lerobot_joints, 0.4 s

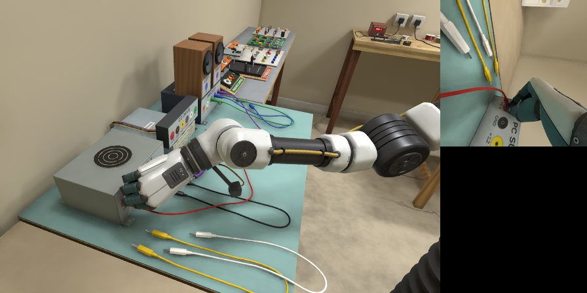R joints 43 14 57 31 -34 -87, 736 -370 64, 67 -49 -56, 63 78 8, 0, tips 17 41 125, 17 51 125, 6 43 72, -10 41 64, -21 40 58. Torso joints 338. Base. Camera 710 26 464, -29 -75 -59, -95 32 6
{"j1.pos": 42.7, "j2.pos": 13.7, "j3.pos": 57.3, "j4.pos": 30.9, "j5.pos": -34.2, "j6.pos": -86.5, "grip.pos": 0, "thumb_x.pos": 17.2, "thumb_y.pos": 41.1, "thumb_z.pos": 124.7, "index_x.pos": 16.6, "index_y.pos": 51.3, "index_z.pos": 125.4, "middle_x.pos": 5.9, "middle_y.pos": 43.3, "middle_z.pos": 71.7, "ring_x.pos": -10.2, "ring_y.pos": 40.7, "ring_z.pos": 63.5, "little_x.pos": -21.3, "little_y.pos": 39.6, "little_z.pos": 57.5, "t1.pos": 338.4, "forward.pos": 0.0, "left.pos": 0.0, "turn_left.pos": 0.0}

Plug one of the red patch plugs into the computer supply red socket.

{"j1.pos": 42.1, "j2.pos": 14.0, "j3.pos": 58.6, "j4.pos": 30.6, "j5.pos": -35.0, "j6.pos": -85.9, "grip.pos": 0, "thumb_x.pos": 17.3, "thumb_y.pos": 42.2, "thumb_z.pos": 124.9, "index_x.pos": 16.6, "index_y.pos": 50.2, "index_z.pos": 125.5, "middle_x.pos": 5.9, "middle_y.pos": 43.1, "middle_z.pos": 71.6, "ring_x.pos": -10.3, "ring_y.pos": 40.7, "ring_z.pos": 62.4, "little_x.pos": -20.9, "little_y.pos": 39.6, "little_z.pos": 58.0, "t1.pos": 338.1, "forward.pos": 0.1, "left.pos": 0.0, "turn_left.pos": 0.0}
